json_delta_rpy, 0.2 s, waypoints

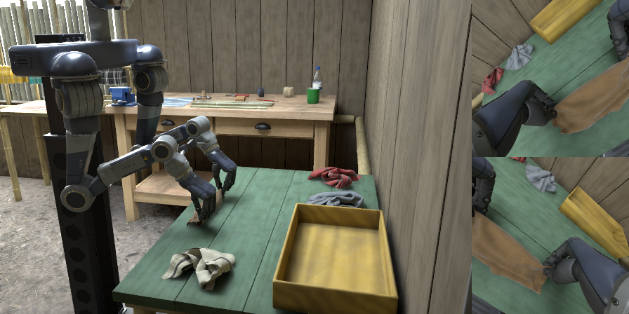R 373 -91 42, -9 6 -99, 99 10 -8, 0, tips 15 39 125, 22 51 126, 4 51 125, -13 47 122, -28 49 109. L 375 107 41, -9 -6 -99, -99 10 8, 0, tips 15 -41 125, 23 -53 127, 2 -48 126, -13 -47 122, -27 -49 110. Base. Camera 776 -1149 580, -26 92 -30, 97 26 -2

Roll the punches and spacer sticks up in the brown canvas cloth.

{"right": {"position": {"x": 3.9, "y": -0.3, "z": -2.5}, "rotation": {"roll": 0.1, "pitch": 1.1, "yaw": 0.3}, "thumb": {"thumb_x": 2.8, "thumb_y": 31.2, "thumb_z": -14.7}, "index": {"index_x": -3.2, "index_y": -19.9, "index_z": -9.6}, "middle": {"middle_x": 0.3, "middle_y": -7.5, "middle_z": -4.5}, "ring": {"ring_x": 0.0, "ring_y": -0.1, "ring_z": 0.0}, "little": {"little_x": 0.1, "little_y": 0.0, "little_z": 0.0}}, "left": {"position": {"x": 4.8, "y": -0.8, "z": -1.5}, "rotation": {"roll": -0.1, "pitch": 1.1, "yaw": -0.3}, "thumb": {"thumb_x": 4.0, "thumb_y": -29.8, "thumb_z": -14.8}, "index": {"index_x": -3.8, "index_y": 20.6, "index_z": -9.5}, "middle": {"middle_x": 2.5, "middle_y": 8.9, "middle_z": -4.8}, "little": {"little_x": 0.1, "little_y": 0.0, "little_z": 0.0}}, "base": {"forward": -0.1, "left": -0.1, "turn_left": 0.0}}
